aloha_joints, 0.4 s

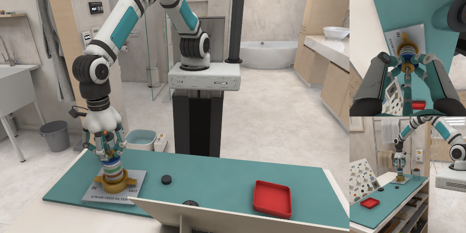R joints 18 39 88 0 53 -136, 635 -180 156, 0 0 -100, -48 88 0, 35, tips 0 -26 146, 24 -8 146, 15 20 146, -15 21 146, -24 -8 146. Torso joints 753. Base. Camera 1131 152 553, -86 -21 -46, -22 98 -4
[0.305, 0.683, 1.531, 0.004, 0.926, -2.381, 0.22, 0.000, -0.026, 0.146, 0.024, -0.008, 0.146, 0.015, 0.020, 0.146, -0.015, 0.021, 0.146, -0.024, -0.008, 0.146, 0.753, 0.000, 0.000, 0.000]

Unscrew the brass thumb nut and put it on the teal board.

[0.305, 0.682, 1.533, 0.001, 0.922, -1.531, 0.27, 0.000, -0.029, 0.146, 0.028, -0.009, 0.146, 0.017, 0.024, 0.146, -0.017, 0.024, 0.146, -0.027, -0.009, 0.146, 0.753, 0.000, 0.000, 0.000]
